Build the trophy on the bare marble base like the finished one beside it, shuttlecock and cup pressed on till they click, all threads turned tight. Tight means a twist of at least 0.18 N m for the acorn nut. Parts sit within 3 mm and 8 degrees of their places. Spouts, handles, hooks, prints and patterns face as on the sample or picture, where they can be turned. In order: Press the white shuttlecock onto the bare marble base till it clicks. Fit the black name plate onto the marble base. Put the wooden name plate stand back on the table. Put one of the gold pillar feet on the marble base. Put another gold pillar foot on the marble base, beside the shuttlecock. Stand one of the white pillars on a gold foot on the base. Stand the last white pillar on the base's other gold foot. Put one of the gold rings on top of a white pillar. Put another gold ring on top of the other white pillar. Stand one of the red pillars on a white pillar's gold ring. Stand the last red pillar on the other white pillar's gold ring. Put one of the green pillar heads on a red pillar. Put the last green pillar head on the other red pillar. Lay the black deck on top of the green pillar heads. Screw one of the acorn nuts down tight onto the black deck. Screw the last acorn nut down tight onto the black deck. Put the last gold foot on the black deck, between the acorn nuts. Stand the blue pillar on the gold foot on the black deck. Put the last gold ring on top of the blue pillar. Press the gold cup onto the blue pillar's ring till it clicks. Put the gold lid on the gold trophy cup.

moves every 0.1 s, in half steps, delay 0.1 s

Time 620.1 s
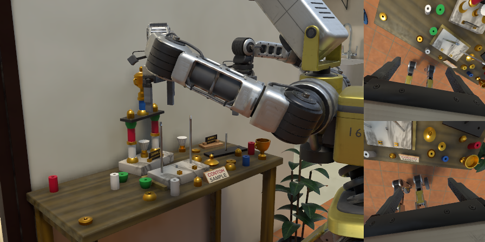C514 R551573585500600500549500587110e612529622 L484560545500600500549500587110e493517474

hold
R500494500 L500496500
R500482500e500482500 L500482500e500482500
R500466500e500464500 L500464500e500464500
R500452500e500454500 L500452500e500454500
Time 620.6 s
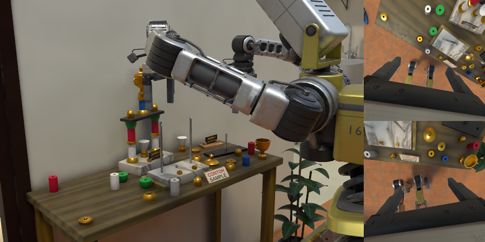C514 R551570585500600500549500587110e612528622 L484557545500600500549500587110e493516474

R500446500e499454498 L500446500e503452501
R500454500e500458500 L500452500e501456502
R500458500e500458500 L500458500e500458500
R500460500e500458500 L500462500e500460500
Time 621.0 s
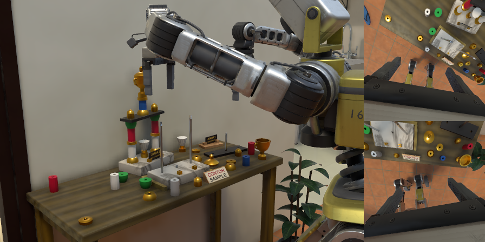C514 R551559585500600500549500587110e612518622 L484547545500600500549500587110e493506474

R500464500e500460500 L500464500e499462498
R500476500e501466502 L500476500e496468498
L500490500
hold
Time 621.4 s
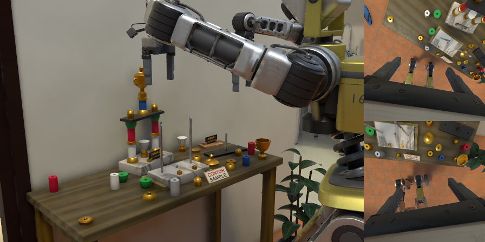C514 R551553585500600500549500587110e612509622 L484540545500600500549500587110e493498474

hold
hold
hold
hold
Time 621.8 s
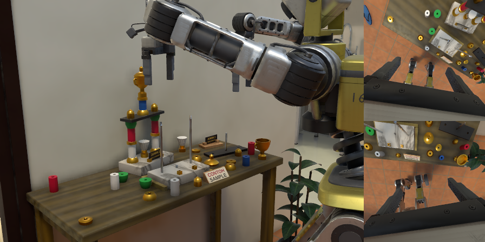C514 R551553585500600500549500587110e612509622 L484540545500600500549500587110e493497474

L503502501501500497500
L508506502505498492500
L515510505508494486500
L523510507511492479500
L531512509514488473500e489516481
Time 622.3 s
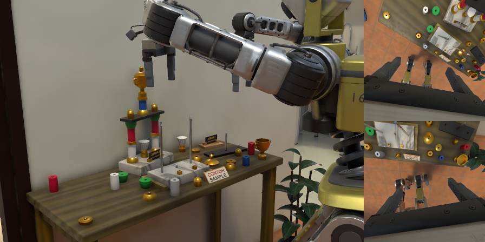C514 R551553585500600500549500587110e612509622 L485541545504600502548496588110e492499473

L537510510518486468500e486518473
L544506511518482461500e484526470
L549500512520478453500e482534466
L550492514521474445500e482538459
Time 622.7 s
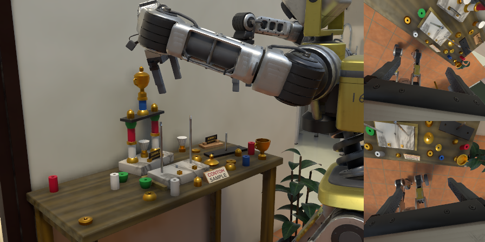C514 R551553585500600500549500587110e612509622 L493544547528595516534475591110e489503468

L548480510520470441500e482542455
L546466510518466433500e485546448
L538452505516462427500e487548444
L524440502512458420500e491548440
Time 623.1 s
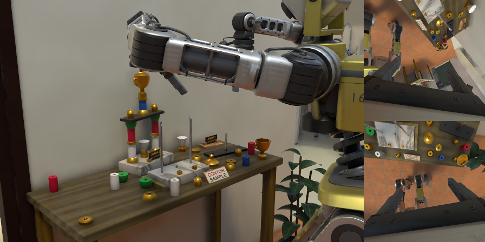C514 R551553585500600500549500587110e612509622 L504540550558571538497454589110e485512459

L510428497509458415500e496552435
L492422491505456408500e501552432
L471420483502456403500e504552430
L447424474499458398500e513552424
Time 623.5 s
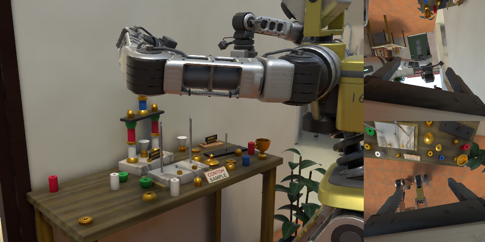C514 R551553585500600500549500587110e612509622 L506525549573525564444468576110e484522445

L427430465496460393500e519544423
L411446458491462389500
L399462449490466387500
L392484442489468385500
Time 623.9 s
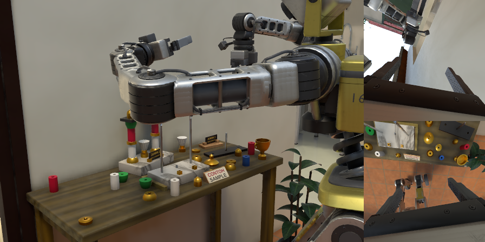C514 R551553585500600500549500587110e612509622 L492510542550478584421528554110e488532428

L393508436488472383500
L398530433488474383500
L409552431488476383500
L426570428488478383500
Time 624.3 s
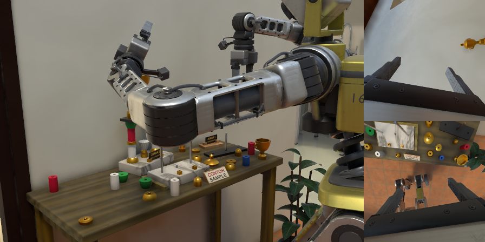C514 R551553585500600500549500587110e612509622 L472510531508464593455582536110e497537412

L445586428487480386500
L466596429486482389500
L487604428485480390500
L502602422480476398500
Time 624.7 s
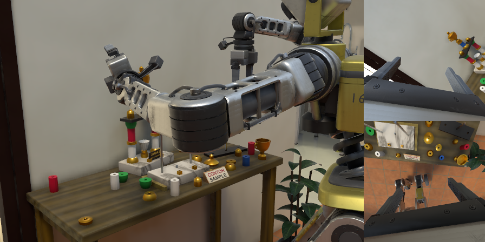C514 R551553585500600500549500587110e612509622 L457526515469485594530592525110e508534398

L509588418473472413500
L516574415471472429500
L526564416470472439500e552454473
L536556417470472443500e548450478
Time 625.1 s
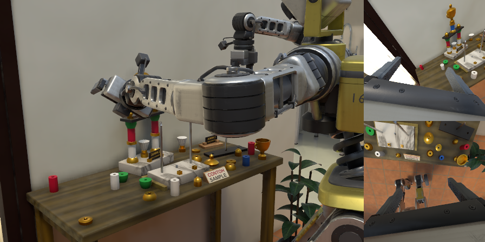C514 R551553585500600500549500587110e612509622 L458548496455533583582552525110e520525388

L543550420472472447500e543452486
L548540424473474451500
L552534431474476457500
L551528438477478462500
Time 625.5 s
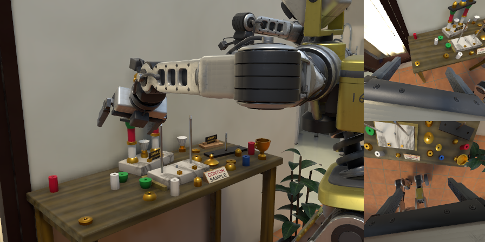C514 R551553585500600500549500587110e612509622 L466558481458562566591526534110e530515384

L550522444479480466500
L545516451480482470500
L541512459483486475500
L534508468486488481500e517476501
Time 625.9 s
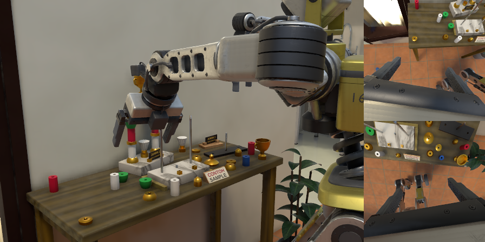C514 R551553585500600500549500587110e612509622 L478564466470584546588506547110e537509383

L528506476489490486500
L520504483492494491500
L510502489497498495500
hold
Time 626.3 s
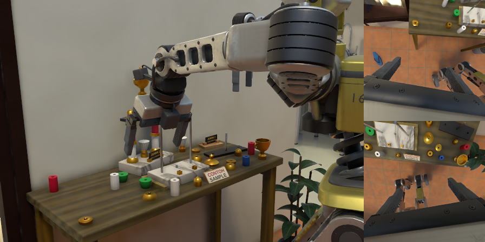C514 R551553586500600500549500587110e612509622 L484565461477590536585501553110e540505384

hold
hold
R501500497
R500502493496502500500
R501502483488504500500
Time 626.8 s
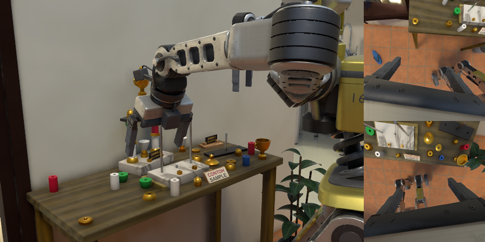C514 R551553585500600500549500587110e612509622 L485565460477591536585500553110e540505384

R501502471479508501500
R501502460473512502500
R501500448466518502500
R500494439460522499500
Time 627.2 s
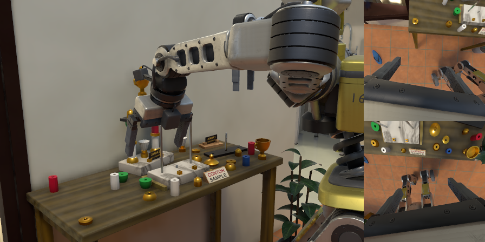C514 R551553580499599487553512584110e614511623 L484565460477591536585500553110e540505384

R501486432451526497500
R498474427444530497500
R497462425438536493500
R492446425432540488500
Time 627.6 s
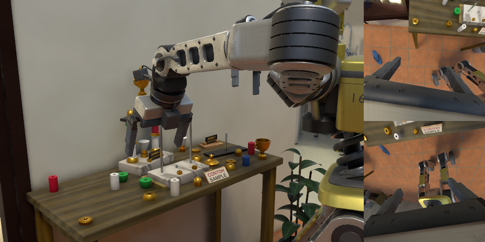C514 R551550565494589454568537563110e617515623 L484565460477591536585500553110e540505384

R486430434427546484500
R478416448423550477500e535532500
R471404464417552471500
R463398485414554466500
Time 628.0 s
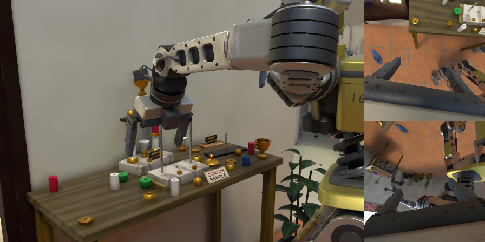C514 R548536551481556419587548512110e624520623 L484565460477591536585500553110e540505384

R456394513411556461500
R449398540406556454500
R444410569403556449500
R442428594401556445500
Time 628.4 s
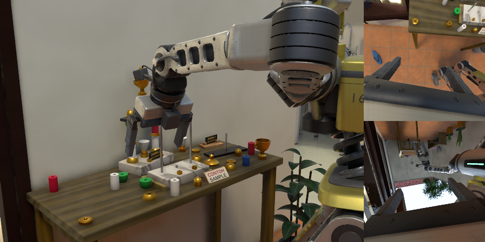C514 R539514553453507412588509454110e633524621 L485565460477591536585500553110e540505384

R445450613400556444500
R451476628399554442500
R461506636398552440500
R474534638399550442500e543490479 Le501500502
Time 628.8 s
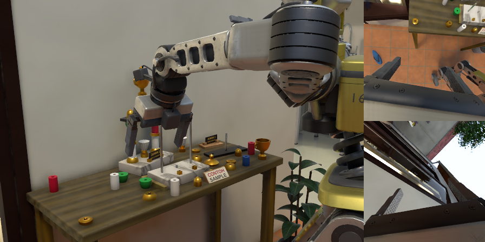C514 R528503576419480446553437444110e643526618 L484565460477591536585500553110e540505384

R488560631400550444500
R502588630393554436500
R523600610401552441500
R536604583411548446500e535472477
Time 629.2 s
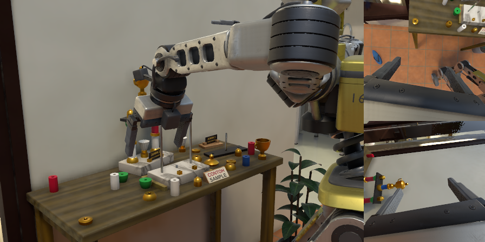C514 R525515604400496492504400498110e651523613 L484565460477591536585500553110e540505384

R549610561417546448500e529468478
R560610541422544449500e524466478
R569602521429544452500e518472480
R573592505436542452500e513472483
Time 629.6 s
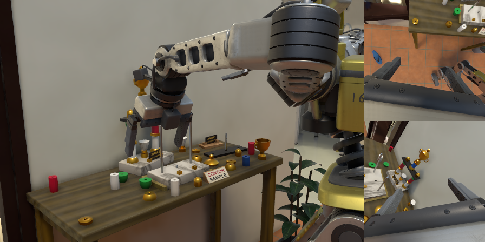C514 R535538618408537515479423561110e658517608 L484565460477591536585500553110e540504384

R575580492442538455500e511472484
R573570481449534458500e510472485
R568556477454530463500e506476487
R562546474460526466500e505478490
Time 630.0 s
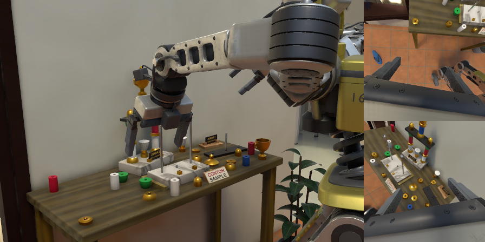C514 R549554617428568516482460590110e661511604 L484565460477591536585500553110e540504384

R554534474468522470500e502480492
R547526474473520474500e500484493
R538518477480516479500e501486495
R527512483486510485500
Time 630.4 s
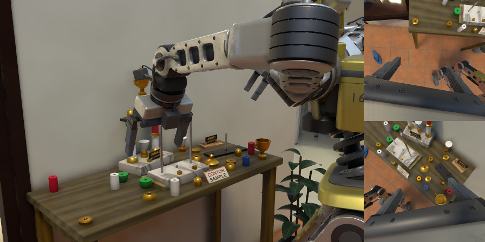C514 R562563612448586506494490599110e661506602 L484565460477591536585500553110e540504384

R517506490491506489500
R509504495
hold
hold
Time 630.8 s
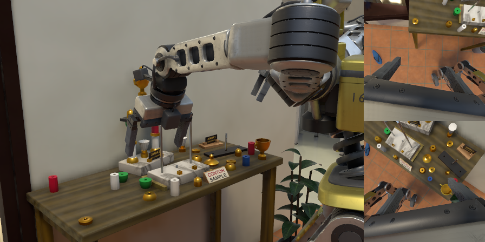C514 R567565608458591501501500600110e661505601 L484565460477591536585500553110e540504384

hold
B505500498
B517500495
B532500490
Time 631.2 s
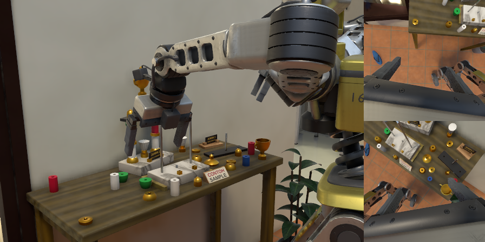C514 R567565609458591501501499600110e661505602 L484565461477590536585500553110e539504384

B546499486
B554499483
B556499482
B551499484
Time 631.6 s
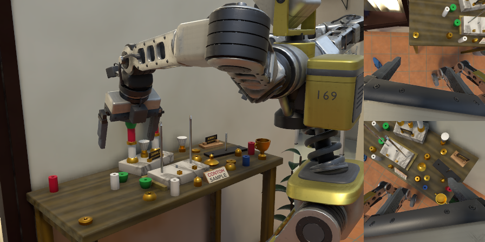C514 R554565620458591503505500600110e650505608 L465565476479591537587500549110e520504395

B540500487
B525500492
L503498498 B510500495
B501500488
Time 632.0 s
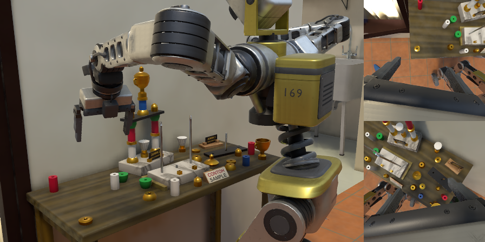C514 R545565629458591504509500600110e639505615 L451565488481591537589500546110e501504407

B499500471
R503500501 B501500453
L499500503 B503500443
L499500503 B504500440
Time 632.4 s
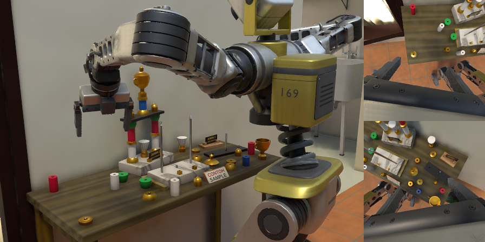C514 R554565630459591507516499599110e646505609 L449565497483591539592500539110e492504413

R500500500 B504500445
B503500458
B502500476
hold
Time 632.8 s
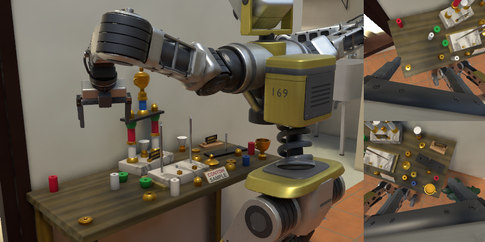C514 R573565632460591514533500594110e659505595 L447565518490591541597500523110e475505427

R497500499 L501500497
hold
hold
hold
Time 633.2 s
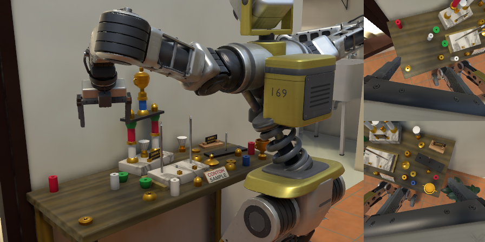C514 R573565632460591514533500594110e660505595 L447565518490591541597500523110e475504428

R484502508
R468504517
R447512528501502502500
R430522531502506503500
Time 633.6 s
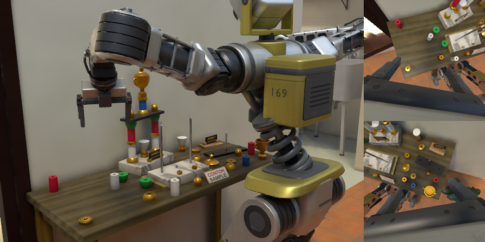C514 R569566634460591514533500594110e658508599 L447565518490591541597500523110e475504428

R419534533501510506500
R416544532502512508500
R415552530505512509500
R418558526505512509500
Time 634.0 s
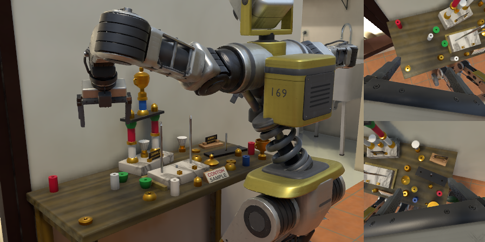C514 R551574641458589518540500592110e647528616 L447565518490591541597500523110e475504428

R418560524505512509500
R418560524505514509460
R418558526506512510460e429566515
R418556526506512510461
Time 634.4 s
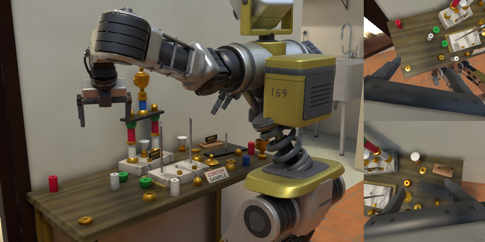C514 R534587646454585526549500587080e632549623 L447565518490591541597500523110e475504428

R418554526505512509500
R416554528505512509500
R414554529507512508500
R416552528507510508500
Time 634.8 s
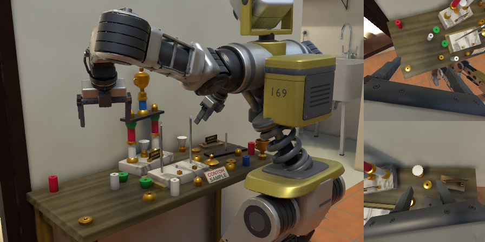C514 R516599652452581533557500582056e616562624 L447565518490591541597500523110e475504428

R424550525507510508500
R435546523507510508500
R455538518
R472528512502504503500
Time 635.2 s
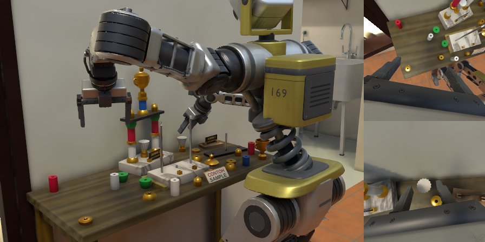C514 R501609657451578540563500578056e600570622 L447565518490591541597500523110e475504428

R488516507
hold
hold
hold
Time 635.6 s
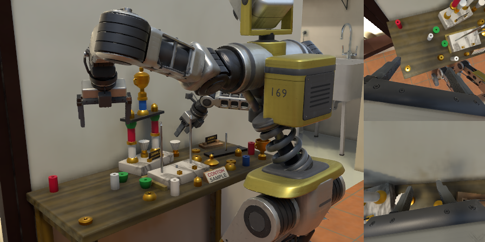C514 R498612659451577541564500577056e596572621 L447565518490591541597500523110e475504428

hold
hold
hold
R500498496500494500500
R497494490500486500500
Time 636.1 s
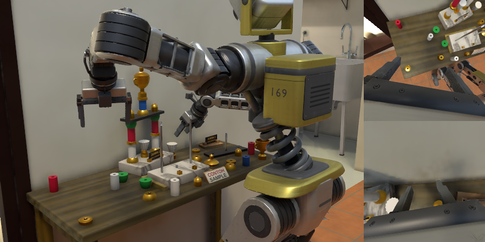C514 R498612659450577541564500577056e596572621 L447565518490591541597500523110e475504428

R494492483500478500500
R494492478500472500500
R493490476500468500500
R491490477500464500500
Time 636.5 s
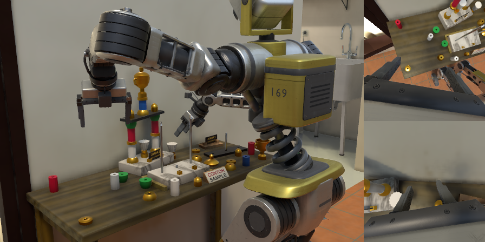C514 R497611655445577533552500586056e598570622 L447565518490591541597500523110e475504428

R490492476500464500500
R490494476500464500500
R490496476500464500500
R491496477500464500500e497482511
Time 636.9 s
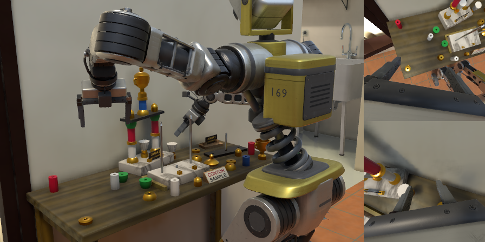C514 R495609650438577517527500596056e599567624 L447565518490591541597500523110e475504428

R491498477500464500500
R490498480500464500500
R491500477500462500500
R490500480500462500500
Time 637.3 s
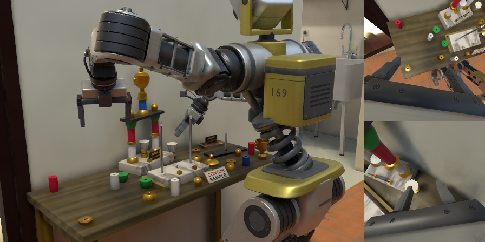C514 R493608645436577501501500600056e598565626 L447565518490591541597500523110e475504428

R490500480500464500500
R490502480500464500500
R491502482500464500500
R491502482500464500500
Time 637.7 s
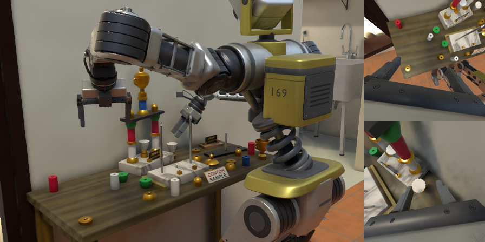C514 R491608641438577485477500597056e593564626 L447565518490591541597500523110e475504428

R492504484500464500500
R492504484500464500500
R494506483500466500500
R493508485501470502500
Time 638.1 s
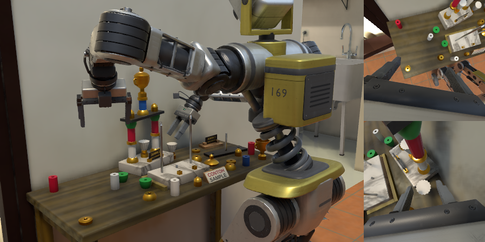C514 R489609637445577467449501586056e585563625 L447565518490591541597500523110e475504428

R497512490500478500500
R499514494500486500500
hold
R499504498
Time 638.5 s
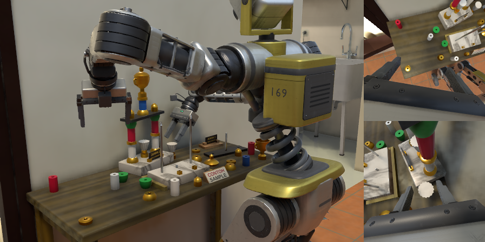C514 R489611635451576458435500576056e579563624 L447565518490591541597500523110e475504428

hold
hold
R500510500
R498522501502500499500
